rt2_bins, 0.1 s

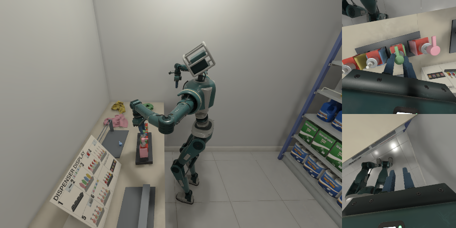R 331 -334 281, 1 1 -100, 18 -98 0, 22. L 305 410 195, -20 -1 -98, -4 100 0, 22. Base. Camera -207 1205 883, 31 -81 -50, -93 -38 4

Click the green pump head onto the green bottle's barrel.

0 128 128 128 128 128 128 205 128 128 131 128 128 128 223 128 128 128
